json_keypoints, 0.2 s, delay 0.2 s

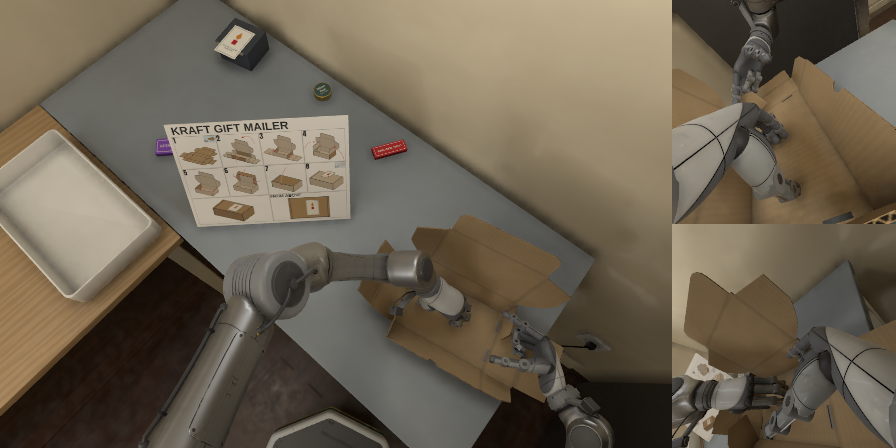R 619 -173 98, 5 99 -10, 94 -8 -33, 72, tips 9 -9 133, 16 111 135, 7 47 81, -11 44 71. L 626 -34 18, 0 0 -100, -1 100 0, 69, tips 12 -8 134, 25 -93 135, 6 -93 135, -11 -94 131. Base. Camera 394 119 1026, 32 16 -93, 42 -91 -2
{"right": {"points": [613.1, -292.3, 109.9, 576.2, -169.3, 113.0, 662.5, -176.9, 82.8], "thumb": [8.9, -8.9, 133.1], "index": [15.8, 110.7, 134.7], "middle": [7.0, 47.3, 80.6], "ring": [-10.7, 43.6, 71.1]}, "left": {"points": [625.3, -33.8, 137.8, 625.4, 10.0, 17.6, 626.2, -78.8, 18.0], "thumb": [11.6, -7.9, 133.6], "index": [24.8, -93.3, 135.0], "middle": [6.5, -92.5, 134.6], "ring": [-11.2, -94.5, 131.2]}, "base": [0.0, 0.0, 0.000]}

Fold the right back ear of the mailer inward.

{"right": {"points": [643.6, -295.3, 124.3, 606.5, -172.4, 127.8, 692.4, -179.7, 97.4], "thumb": [9.3, -9.0, 133.1], "index": [15.5, 111.5, 134.7], "middle": [7.0, 47.3, 80.7], "ring": [-10.7, 42.9, 71.3]}, "left": {"points": [625.2, -31.9, 127.4, 624.9, 12.1, 7.4, 625.6, -76.2, 7.5], "thumb": [11.6, -9.4, 134.0], "index": [24.1, -93.1, 135.1], "middle": [6.7, -92.8, 135.7], "ring": [-11.2, -94.3, 131.2]}}
